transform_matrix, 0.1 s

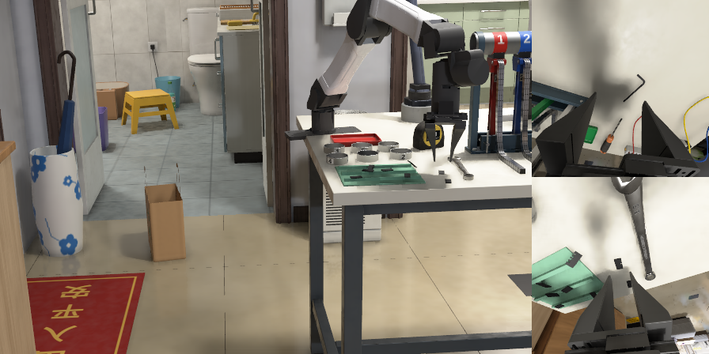R 509 -165 37, 24 -11 -97, 40 92 0, 30. L 291 377 132, 2 0 -100, -2 100 0, 75. Camera 1920 -837 457, -94 19 -29, 21 98 -3
right matrix: -0.885 0.399 0.238 0.509 0.385 0.917 -0.106 -0.165 -0.261 -0.002 -0.965 0.037; gripper: 0.030
left matrix: -1.000 -0.023 0.016 0.291 -0.023 1.000 0.004 0.377 -0.016 0.003 -1.000 0.132; gripper: 0.075

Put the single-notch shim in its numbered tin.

right matrix: -0.885 0.399 0.239 0.510 0.387 0.917 -0.100 -0.164 -0.260 0.004 -0.966 0.032; gripper: 0.025
left matrix: -1.000 -0.023 0.016 0.292 -0.023 1.000 0.004 0.377 -0.016 0.003 -1.000 0.132
